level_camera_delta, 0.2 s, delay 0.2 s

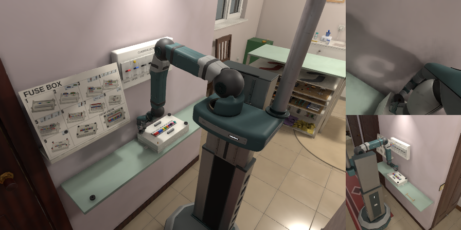R -178 856 1093, -11 99 -1, -66 -7 75, 8, tips 20 32 124, 15 63 125, 7 45 62. Base. Camera 936, 1 56 83, 100 -3 0

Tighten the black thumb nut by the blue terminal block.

R501499501488524516492t502527489i504476490m500500501 B500500500
